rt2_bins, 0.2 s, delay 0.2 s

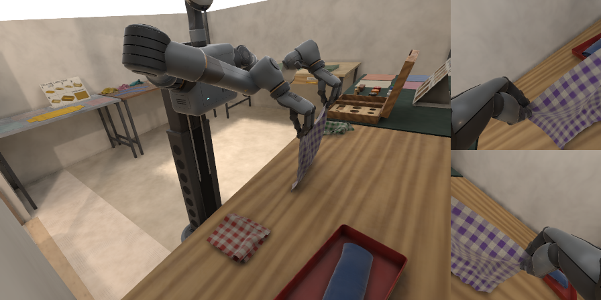R 506 -56 1064, 2 6 -100, 100 5 2, 0, tips 16 41 123, 24 51 125, 6 50 126, -13 48 121. L 504 204 1074, -1 -6 -100, -100 3 1, 0, tips 17 -45 123, 24 -54 125, 6 -47 124, -13 -48 121. Base. Camera 749 -716 1379, -58 66 -47, 78 61 -11

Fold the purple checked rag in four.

0 140 128 118 127 122 127 254 128 128 128 128 128 128 128 128 128 128 128 128 140 128 118 128 122 130 255 128 128 128 128 128 128 128 128 128 128 128 128 128 128 128
